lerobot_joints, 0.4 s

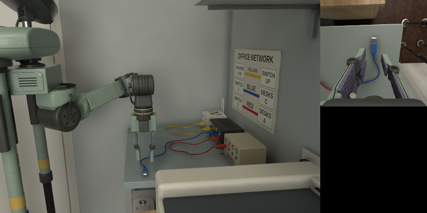R joints -52 98 72 137 -109 -96 7, 521 -96 65, 0 0 -100, -100 7 0, 32. Torso joints 580. Base. Camera 471 -937 441, 12 96 -23, 99 -13 -2
{"j1.pos": -52.1, "j2.pos": 98.2, "j3.pos": 71.8, "j4.pos": 136.9, "j5.pos": -108.9, "j6.pos": -95.9, "j7.pos": 6.9, "grip.pos": 27, "t1.pos": 580.1, "forward.pos": 0.0, "left.pos": 0.0, "turn_left.pos": 0.0}

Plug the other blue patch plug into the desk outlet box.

{"j1.pos": -52.4, "j2.pos": 96.3, "j3.pos": 75.6, "j4.pos": 138.3, "j5.pos": -104.9, "j6.pos": -94.6, "j7.pos": 6.9, "grip.pos": 23, "t1.pos": 580.1, "forward.pos": 0.0, "left.pos": 0.0, "turn_left.pos": 0.0}
